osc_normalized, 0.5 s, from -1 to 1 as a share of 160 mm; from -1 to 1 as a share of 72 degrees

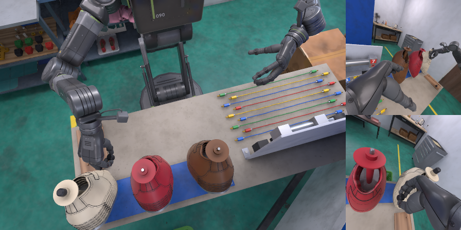R 557 -334 318, 2 11 -99, 90 -44 -4, 13, tips 15 33 124, 24 62 125, 6 60 125, -10 42 56, -22 41 51. L 392 217 378, -19 -83 -53, -96 26 -7, 96, tips 16 12 123, 21 -102 125, 3 -106 126, -13 -107 122, -27 -102 104. Base. Camera 745 -155 993, -37 8 -92, 26 97 -2

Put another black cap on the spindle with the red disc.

[0.415, 0.521, 0.534, -0.074, 0.005, 0.125, 0.99, 0.000, 0.000, 0.000, 0.000, 0.000, 0.000, 0.000, 0.000, 0.000, 0.000, 0.000, 0.000, 0.000, 0.000, 0.000, 0.004, 0.005, -0.002, 0.000, 0.000, 0.000, -1.00, 0.000, 0.000, 0.000, 0.000, 0.000, 0.000, 0.000, 0.000, 0.000, 0.000, 0.000, 0.000, 0.000, 0.000, 0.000, 0.000, 0.000, 0.000]
